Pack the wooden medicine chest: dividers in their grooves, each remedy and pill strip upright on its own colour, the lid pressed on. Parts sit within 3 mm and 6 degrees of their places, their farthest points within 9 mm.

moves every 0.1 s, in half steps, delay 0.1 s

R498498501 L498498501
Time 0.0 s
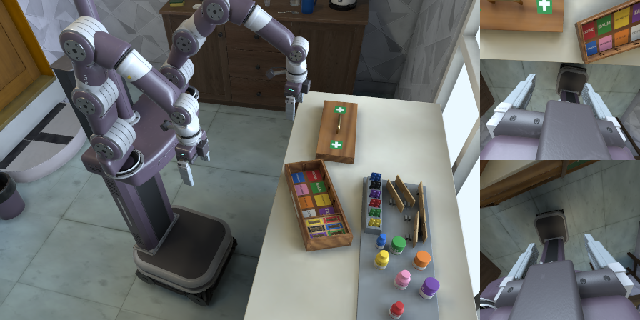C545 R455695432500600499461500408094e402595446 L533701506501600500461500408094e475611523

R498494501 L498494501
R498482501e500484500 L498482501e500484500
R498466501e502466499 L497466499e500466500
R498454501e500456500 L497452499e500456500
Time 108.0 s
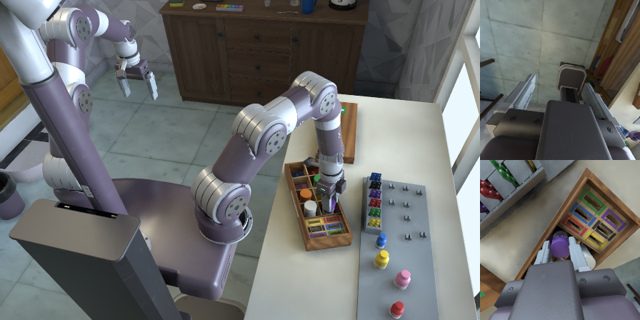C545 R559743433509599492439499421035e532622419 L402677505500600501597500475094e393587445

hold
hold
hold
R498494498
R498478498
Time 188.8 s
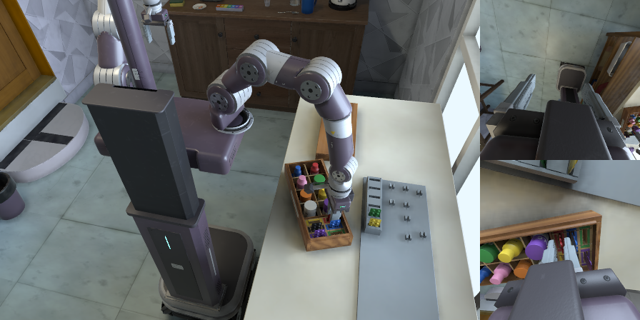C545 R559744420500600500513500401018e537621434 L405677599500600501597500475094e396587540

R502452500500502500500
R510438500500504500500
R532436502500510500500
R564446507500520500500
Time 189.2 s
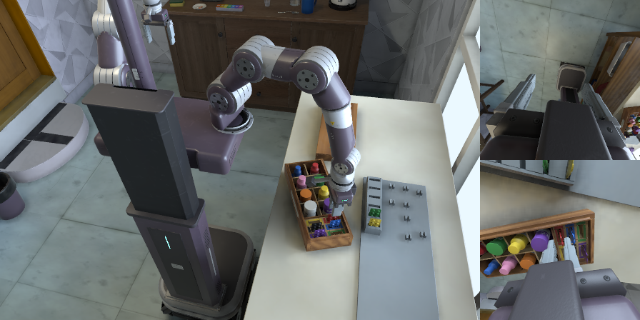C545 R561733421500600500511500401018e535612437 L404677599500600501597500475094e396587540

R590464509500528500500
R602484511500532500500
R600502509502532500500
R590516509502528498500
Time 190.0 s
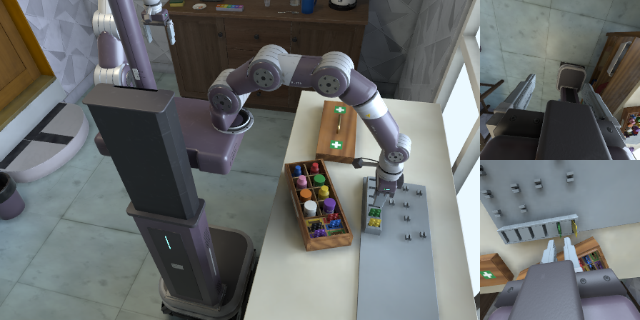C545 R593732424499600500476500403018e548626442 L405677599500600501597500475094e396587540

R500506498
R498502498
hold
hold
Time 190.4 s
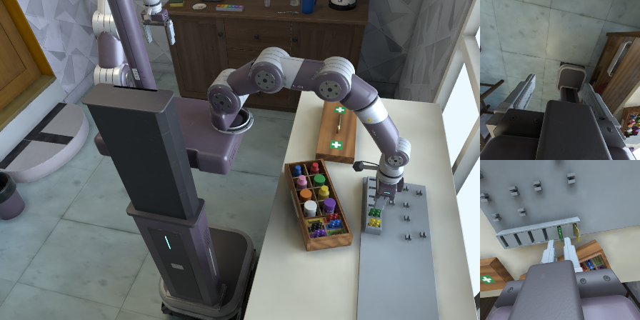C545 R594734424500600500475500403018e548627441 L404677599500600501597500475094e396587540

hold
R498514500
R496532500
R496536500
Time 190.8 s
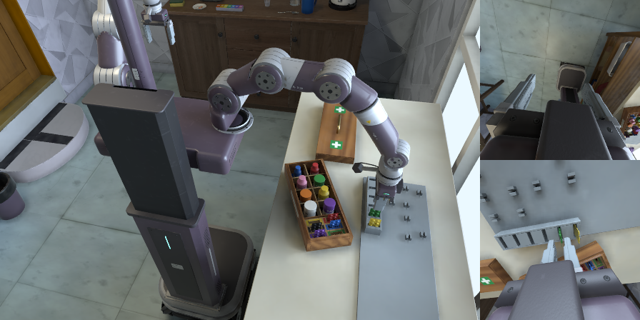C545 R594738424500600500476500403018e549630441 L404677599500600501597500475094e396587540

R498530500
R498522500
R498516500
R498510500
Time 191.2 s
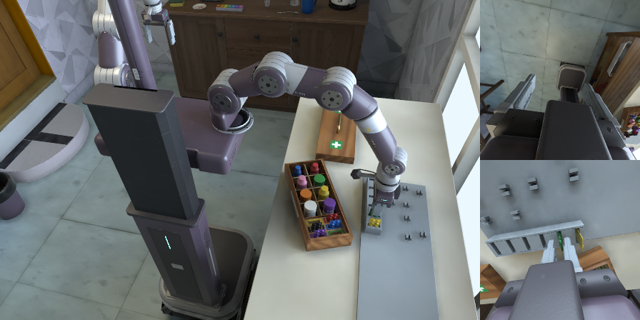C545 R594744424500600500476500403018e550635441 L405677599500600501597500475094e396587540

hold
hold
hold
R498498500500500500487
hold
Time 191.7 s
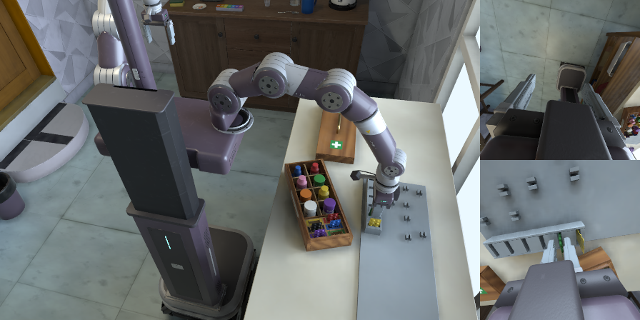C545 R594744424500600500476500403016e550635441 L405677599500600501597500475094e396587540

hold
hold
R498486498
R498468498
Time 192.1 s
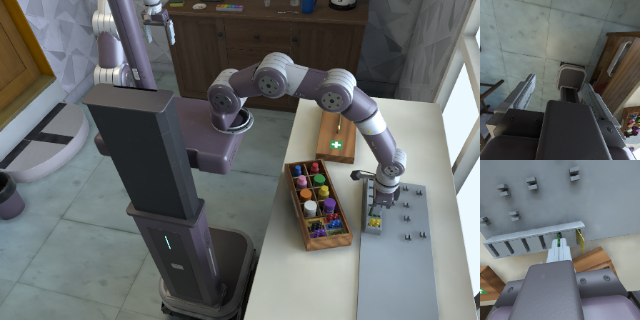C545 R594744424500600500476500403003e550634441 L405677599500600501597500475094e396587540

R498452500
R496440500
R484432492500496500500
R460426480500488500500
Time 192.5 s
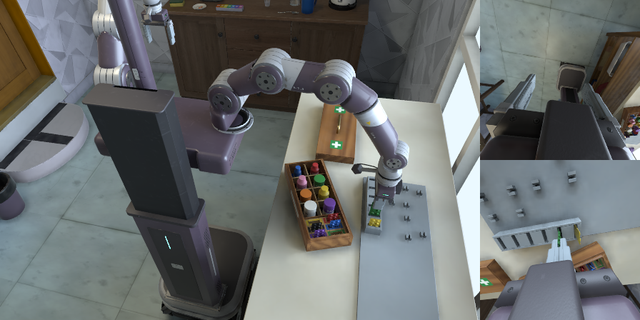C545 R594735424500600500476500403003e548628441 L404677599500600501597500475094e396587540

R436438469500480500500
R416462459500474500500
R404484453500470502500
R402498451500468502500
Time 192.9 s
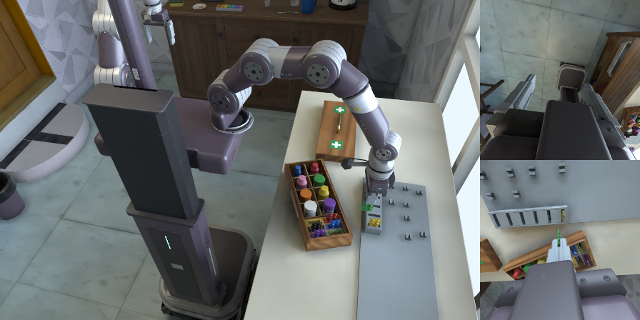C545 R579722416501600500492500400003e537612437 L404677599500600501597500475094e396587540

R412516457500470502500
R428534465500476502500
R452542478500484502500
R478542490
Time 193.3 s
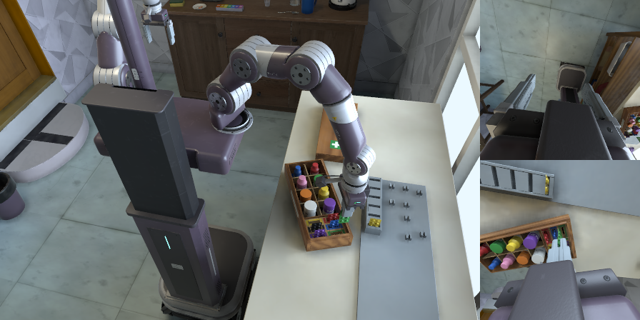C545 R562727408500600500512500401003e531613430 L404677599500600501597500475094e396587540

R494532498
R498516500
R498506500
hold
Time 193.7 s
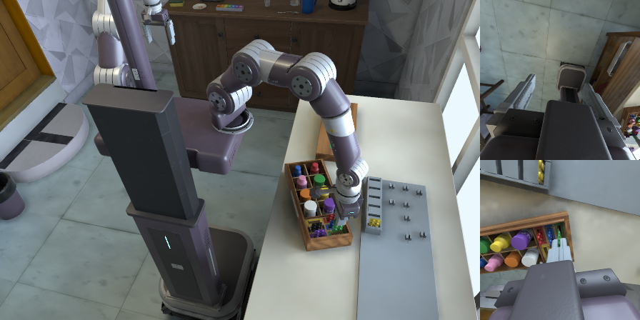C545 R561733407500600500513500401003e533616429 L405677599500600501597500475094e396587540

hold
hold
R498500500
R498504500
R498506500
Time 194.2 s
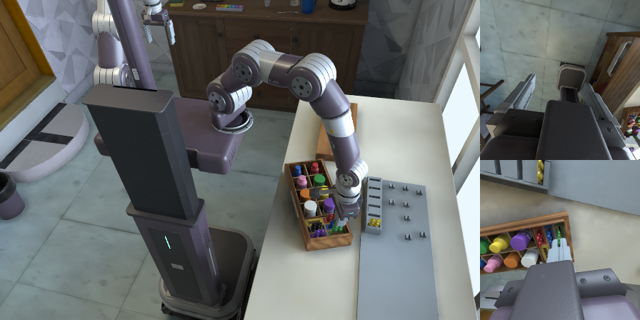C545 R561734407500600500513500401003e533617428 L404677599500600501597500475094e396587540

R498508500
R498510500
R498510500
R496508500
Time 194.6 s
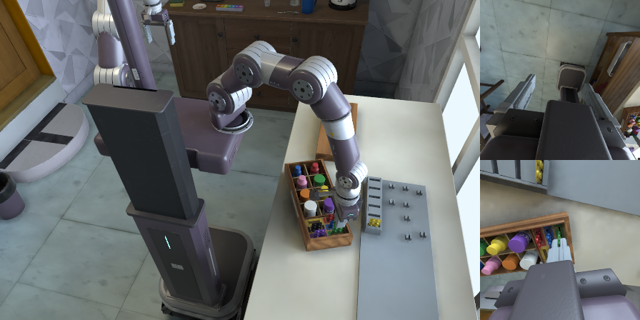C545 R561736407500600500513500401003e533619428 L404677599500600501597500475094e396587540

R496508502
R498510500
R498510500
R498508500
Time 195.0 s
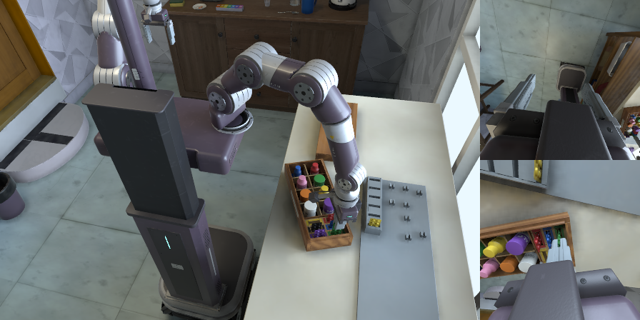C545 R560739407500600500513500401003e534621427 L404677599500600501597500475094e396587540

R498508500
R498510500
R498510500
R498510500
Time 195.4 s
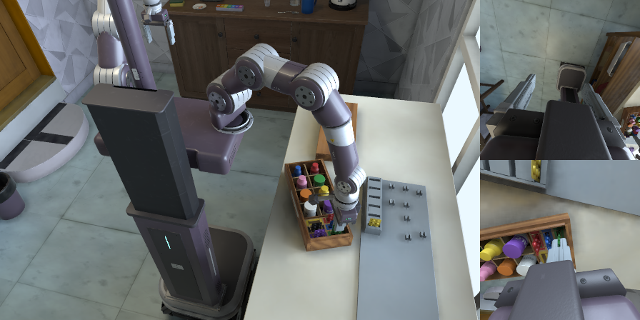C545 R560741407500600500513500401003e535623427 L404677599500600501597500475094e396587540

R498508500
R498508500
R498506500
hold
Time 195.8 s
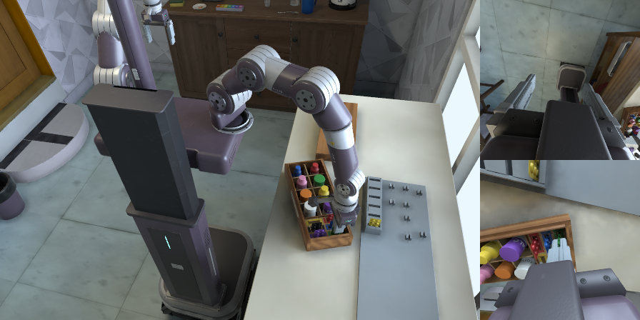C545 R560743407500600500513500401003e535624426 L404677599500600501597500475094e396587540

R498498500
hold
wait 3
R498498500500500500512
hold
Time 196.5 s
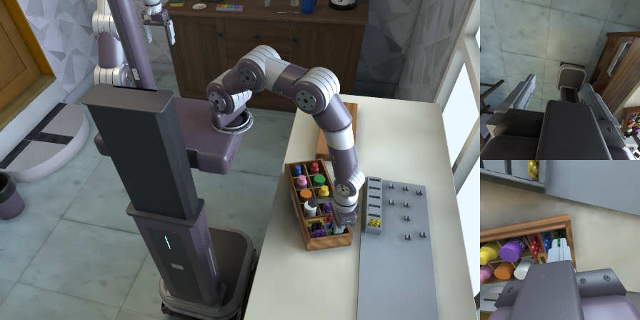C545 R560743407500600500513500401007e535624426 L404677599500600501597500475094e396587540

hold
hold
R498492500
R498474500
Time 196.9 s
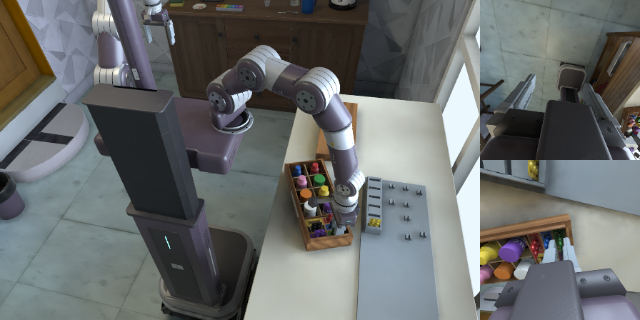C545 R560743407499600500513500401015e535624426 L405677599500600501597500475094e396587540

R502456502
R508444502500504500500
R522440506500510500500
R552446512500518500500
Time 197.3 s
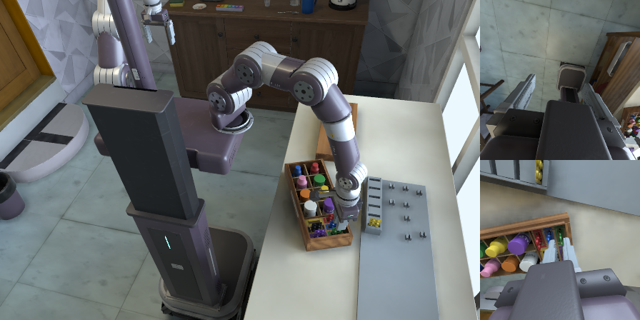C545 R562733407500600500511500401015e533616430 L404677599500600501597500475094e396587540

R578458519502528500500
R592480521502532500500
R592500521500532500500
R582514519500530500500
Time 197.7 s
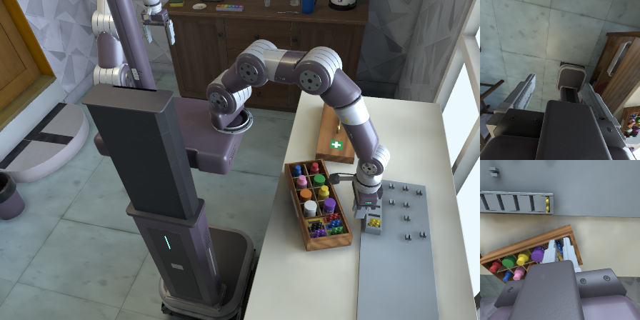C545 R579726411499600500490500400015e541619435 L404677599500600501597500475094e396587540

R562524515500524498500
R534530508500512498500
R512528502500504498500
R502518500
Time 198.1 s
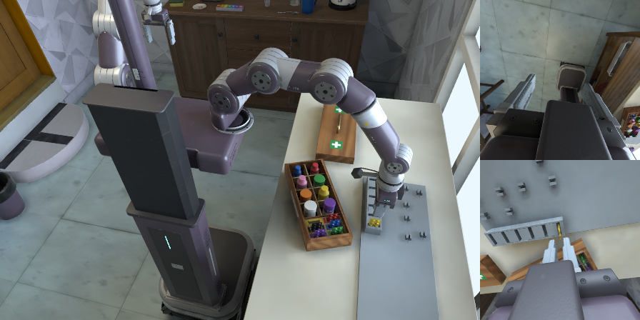C545 R591732414499600500476500403015e546627436 L405677599500600501597500475094e396587540

R498508500
hold
hold
hold
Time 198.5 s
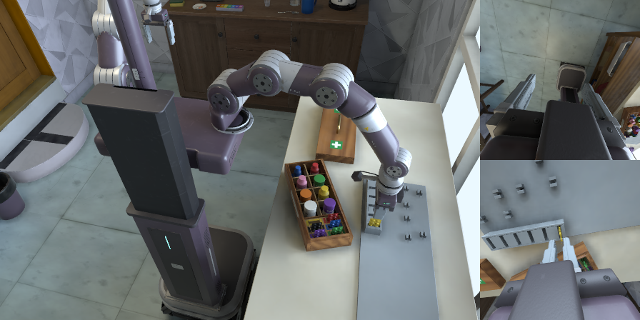C545 R591734414500600500476500403015e546628436 L404677599500600501597500475094e396587540

R498514500
R500532500
R500536498
R498528498
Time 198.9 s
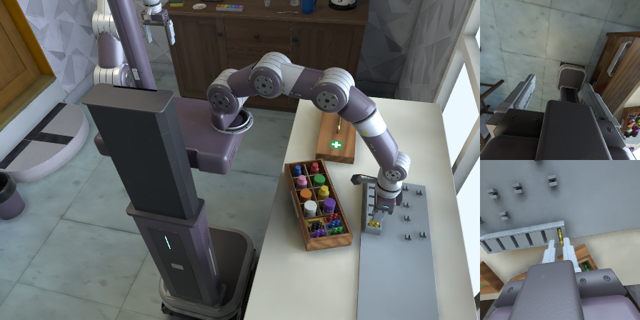C545 R591740414500600500476500403015e548633435 L405677599500600501597500475094e396587540

R496522500
R498518500
hold
R498502500
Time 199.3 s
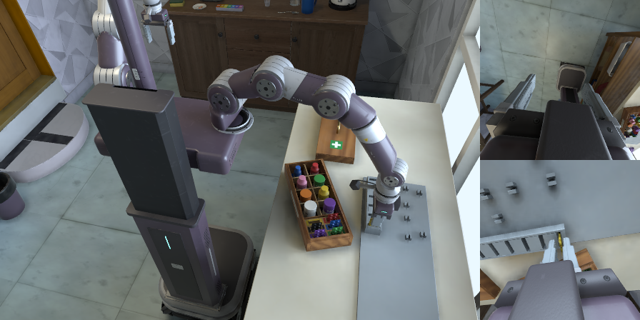C545 R591744414500600500476500403015e548636435 L404677599500600501597500475094e396587540

R498498500
R498498500500502500500
hold
hold
R498498500500500500490
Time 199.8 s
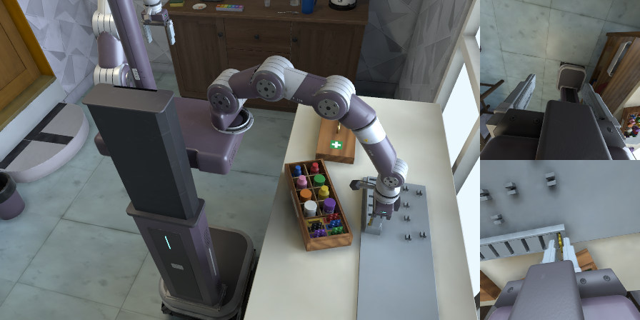C545 R591744414500600500475500403015e548636435 L404677599500600501597500475094e396587540

hold
hold
hold
R498494500
R498478500
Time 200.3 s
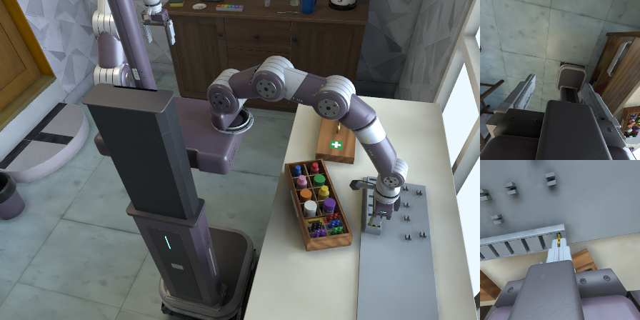C545 R591744414500600500475500403003e548636435 L405677599500600501597500475094e396587540

R498460500
R496446500
R490436500500498500500
R470426502500492500500
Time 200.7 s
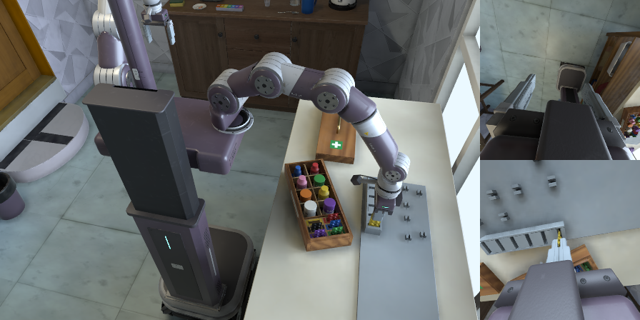C545 R591737414500600500475500403003e547630436 L405677599500600501597500475094e396587540

R446426503502488500500
R420442505502482500500
R400464507500478502500
R392482509500476502500
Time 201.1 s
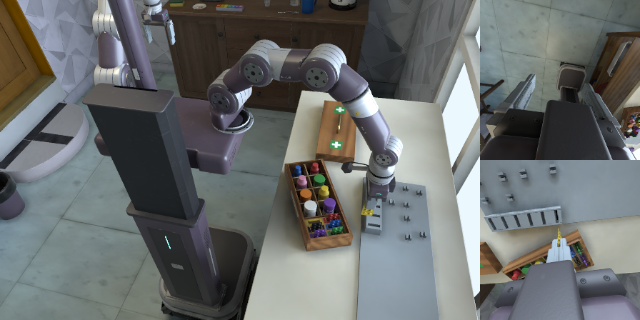C545 R578721415501600500486500401003e536610437 L404677599500600501597500475094e396587540

R390494511500474502500
R392504509500474502500
R396514509500476502500
R414532507500482502500
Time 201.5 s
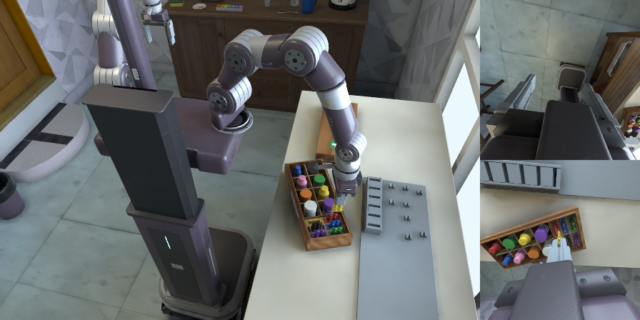C545 R555721417501600499505499400003e525603436 L404677599500600501597500475094e396587540

R440548505500486502500
R468550502
R490540500
R498524500
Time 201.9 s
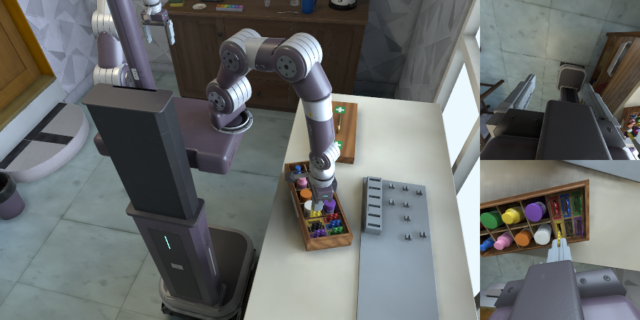C545 R544731418500600500513500401003e526609433 L404677599500600501597500475094e396587540

R498510500
hold
R498498500
hold
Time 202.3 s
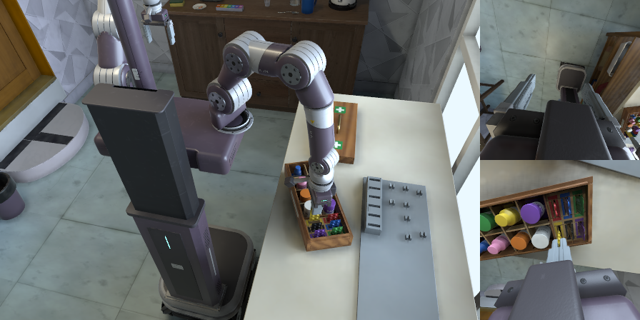C545 R544733418500600500513500401003e527610432 L404677599500600501597500475094e396587540

hold
hold
R500502500
R500506502500500498500
R498508502
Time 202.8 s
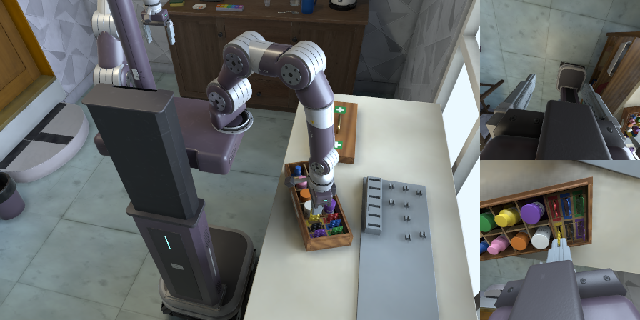C545 R544734418500600499513500401003e527610432 L404677599500600501597500475094e396587540

R498508500
R498510500
R498510500
R498510500
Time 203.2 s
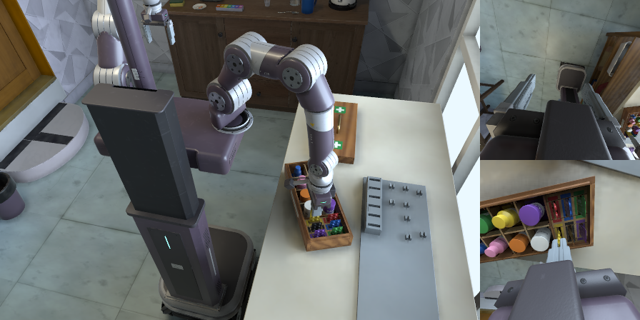C545 R544736418501600500513500401003e528613431 L404677599500600501597500475094e396587540

R498510500
R498508500
R498508500
R500510500
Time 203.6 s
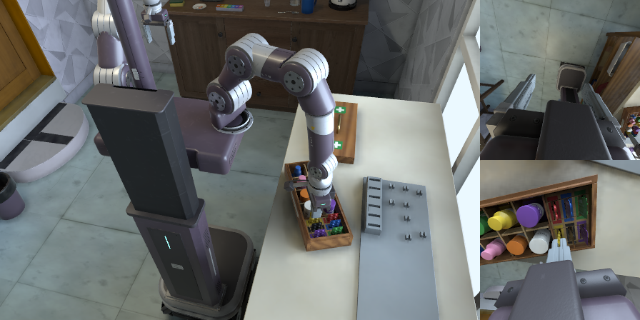C545 R544739418501600500513500401003e529615431 L404677599500600501597500475094e396587540

R500510498
R498510498
R498510500
R498508500
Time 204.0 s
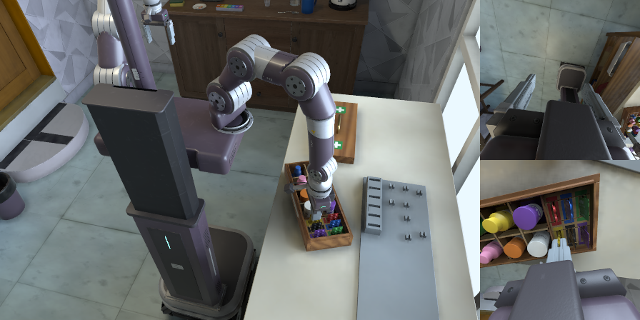C545 R544742418500600500513500401003e529617430 L404677599500600501597500475094e396587540

R498508500
R498510500
hold
hold
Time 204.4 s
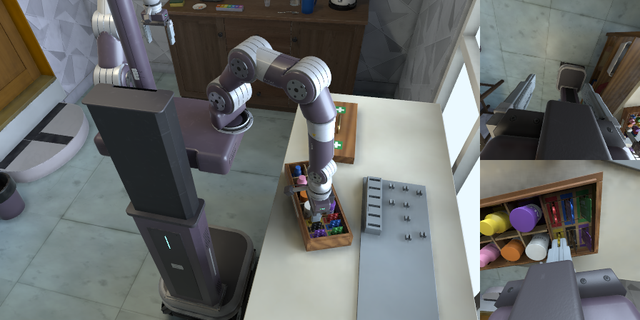C545 R544743418501600500513499401003e530619429 L404677599500600501597500475094e396587540

R498500500500500500516
hold
hold
R500498500
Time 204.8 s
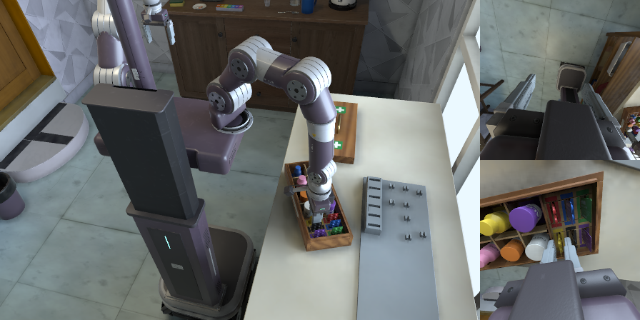C545 R544744418501600500513499401019e530619429 L404677599500600501597500475094e396587540

R500496500
R498480500
R498464502
R502450512500496498500
